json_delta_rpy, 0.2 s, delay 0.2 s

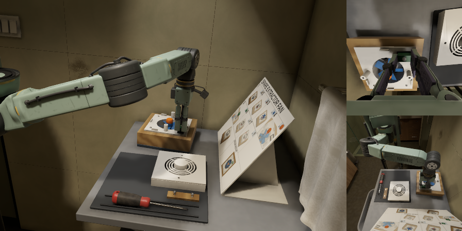R 775 145 96, 0 0 -100, -43 -90 0, 31. Base. Camera 496 -749 522, 24 89 -39, 97 -23 7

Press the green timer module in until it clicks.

{"arm": {"position": {"x": -0.1, "y": 0.1, "z": -4.6}, "grip": 0.16}}
